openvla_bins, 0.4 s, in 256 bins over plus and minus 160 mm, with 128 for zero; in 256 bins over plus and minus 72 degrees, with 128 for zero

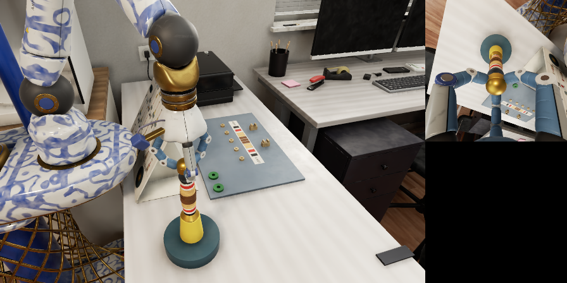R -55 56 544, 1 82 57, -31 -54 78, 29, tips 0 -23 132, 20 11 133, -19 12 132. Base. Camera 607, -1 -82 -57

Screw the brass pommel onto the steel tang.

128 130 129 128 128 128 26 128 128 128 128 128 128 128 128 128 128 128 128
